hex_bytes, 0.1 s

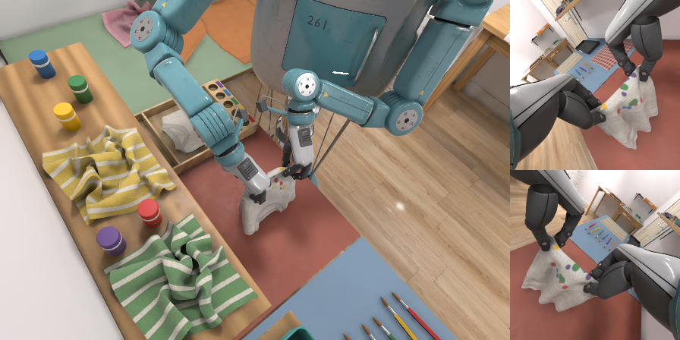R 75 678 349, 9 99 10, 72 0 -69, 3, tips 15 32 125, 21 49 125, 4 51 125. L 162 677 412, -12 99 -5, -41 0 91, 4, tips 15 -34 124, 22 -51 126, 4 -54 124. Base. Camera 866, 10 85 52, 99 -11 0

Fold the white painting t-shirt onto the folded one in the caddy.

8127EC7A57FC803870FFF80080080080080080080080080080B7EC7AC7E780186CFFF800800800800800800800800800800800800
